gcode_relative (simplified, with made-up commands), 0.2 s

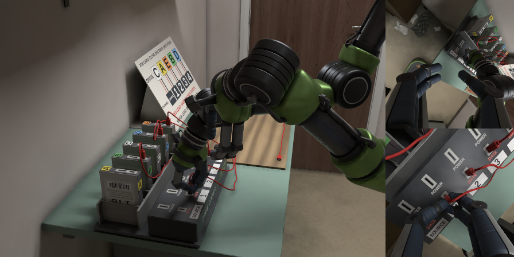R 566 46 99, 4 -29 -96, -66 -73 19, 0, tips 0 -9 143, 12 6 148, -12 -5 143. L 467 223 323, 27 -27 -92, 52 -77 38, 32, tips 0 25 146, 12 -24 146, -12 -24 146. Base. Camera 317 923 690, 24 -87 -43, -96 -26 -2

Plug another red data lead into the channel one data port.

T1 G91 G1 X-0.2 Y0.2 Z-1.7
T2 G91 G1 X0.0 Y0.0 Z0.0 A0.0 B0.0 C0.0 S31.8
